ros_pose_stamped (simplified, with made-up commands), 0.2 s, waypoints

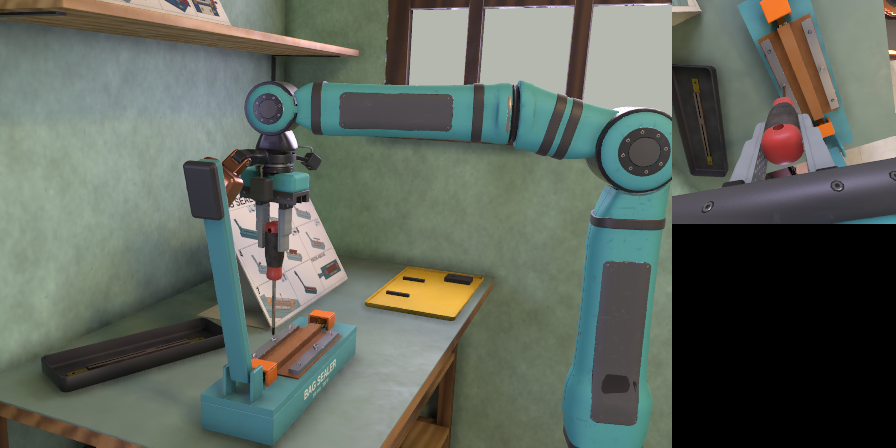R 538 260 1051, 1 0 -100, -99 -12 -1, 31. Camera -184 1004 1305, 61 -77 -21, -78 -63 3
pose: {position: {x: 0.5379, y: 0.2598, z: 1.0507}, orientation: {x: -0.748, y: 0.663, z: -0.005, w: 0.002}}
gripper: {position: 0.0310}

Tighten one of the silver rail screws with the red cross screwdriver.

pose: {position: {x: 0.5362, y: 0.2594, z: 1.0504}, orientation: {x: -0.921, y: 0.390, z: -0.003, w: 0.000}}
gripper: {position: 0.0216}
